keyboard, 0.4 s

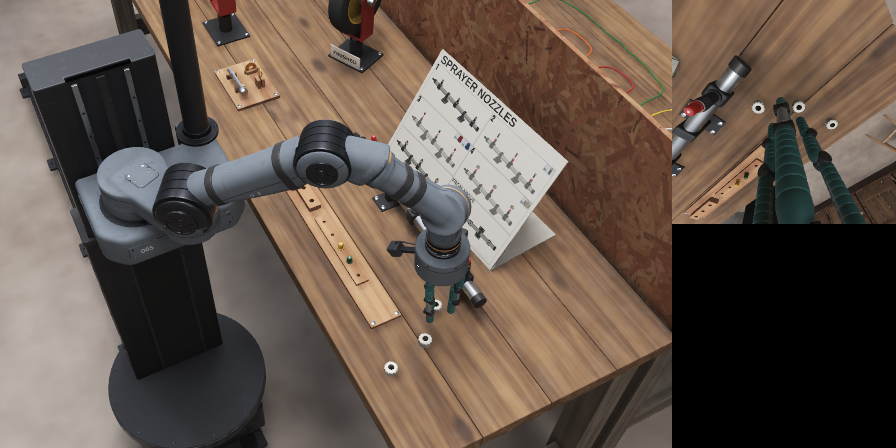R 205 1340 889, 5 100 0, 42 -2 -91, 40. Base. Camera 1426, 0 77 64, 100 0 0

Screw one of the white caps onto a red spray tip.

> a18 f33 s25
